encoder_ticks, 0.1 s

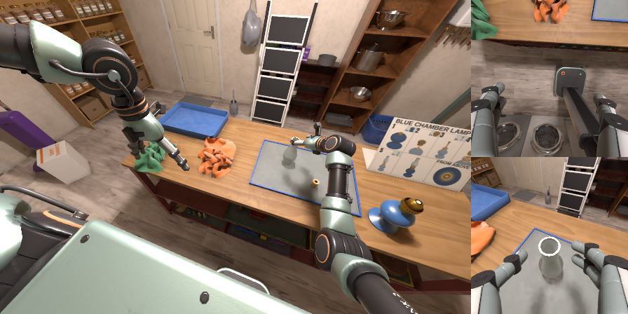R joints 35 -8 74 18 -62 61, 750 -87 219, 69 39 -60, 49 -87 0, 65, tips 0 -42 146, 12 40 147, -12 41 147. L joints 8 135 138 -51 65 -54, 322 313 404, 0 0 -100, 0 -100 0, 126, tips 0 75 145, 12 -74 147, -12 -74 147. Torso joints 800. Base. Camera 127 27 738, 61 21 -76, 33 -94 0
2449,1962,2887,2253,1346,2736,65,0,-42,146,12,40,147,-12,41,147,2140,3583,3621,1470,2783,1430,126,0,75,145,12,-74,147,-12,-74,147,800,0,0,2048

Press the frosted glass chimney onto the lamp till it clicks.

2450,1964,2884,2256,1348,2736,66,0,-42,146,12,41,147,-12,42,147,2141,3583,3621,1470,2784,1430,126,0,75,145,12,-74,147,-12,-74,147,800,0,0,2048
